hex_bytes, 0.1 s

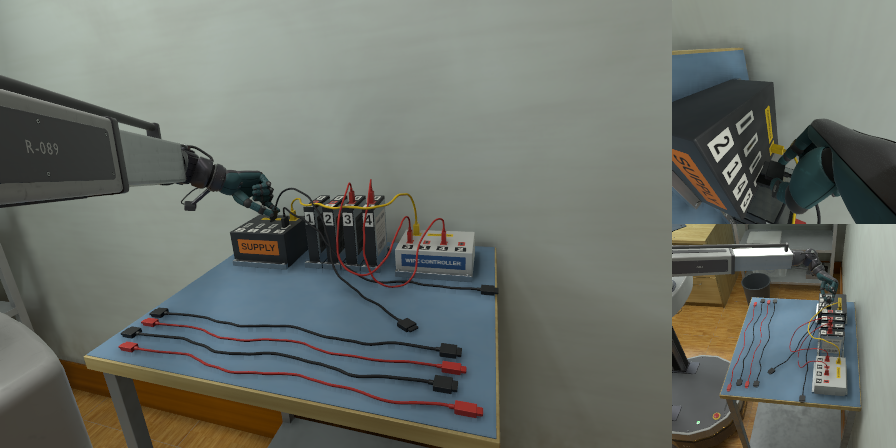R -181 260 934, 73 63 -28, 36 0 93, 2, tips 13 32 122, 16 65 123, 7 33 70, -8 29 64, -17 31 57. Base. Camera 386, -3 31 95, 100 9 0

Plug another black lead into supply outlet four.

8247FD7F77CB81C7FEFFF800800800800800800800800800800800800800800800800800800
